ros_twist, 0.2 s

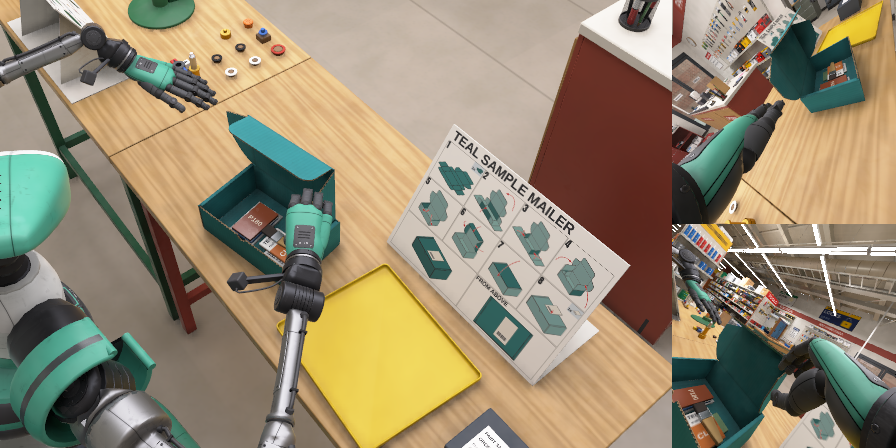R 523 -162 1044, 50 52 -70, 53 46 71, 33, tips 15 24 124, 21 72 126, 4 72 126, -12 73 121, -27 74 109. L 556 311 962, 10 -14 -99, -59 79 -17, 29, tips 55 -104 74, 27 -144 97, 4 -153 102, -18 -145 98, -40 -123 85. Base. Camera 20 -780 2048, 43 44 -79, 72 -69 0

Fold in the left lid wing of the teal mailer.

right_twist: {linear: {x: 0.028, y: 0.101, z: 0.026}, angular: {x: 0.52, y: -0.39, z: -0.06}}
right_gripper: {position: 0.034}
right_thumb: {thumb_x: 0.000, thumb_y: -0.021, thumb_z: 0.000}
right_index: {index_x: 0.000, index_y: 0.008, index_z: -0.002}
right_middle: {middle_x: 0.000, middle_y: 0.000, middle_z: 0.000}
right_ring: {ring_x: 0.000, ring_y: 0.000, ring_z: 0.000}
right_little: {little_x: 0.000, little_y: 0.000, little_z: 0.000}
left_twist: {linear: {x: 0.000, y: 0.000, z: 0.000}, angular: {x: 0.00, y: 0.00, z: 0.00}}
left_gripper: {position: 0.029}
left_thumb: {thumb_x: 0.000, thumb_y: 0.000, thumb_z: 0.000}
left_index: {index_x: 0.000, index_y: 0.000, index_z: 0.000}
left_middle: {middle_x: 0.000, middle_y: 0.000, middle_z: 0.000}
left_ring: {ring_x: 0.000, ring_y: 0.000, ring_z: 0.000}
left_little: {little_x: 0.000, little_y: 0.000, little_z: 0.000}
cmd_vel: {linear: {x: 0.000, y: 0.000}, angular: {z: 0.00}}
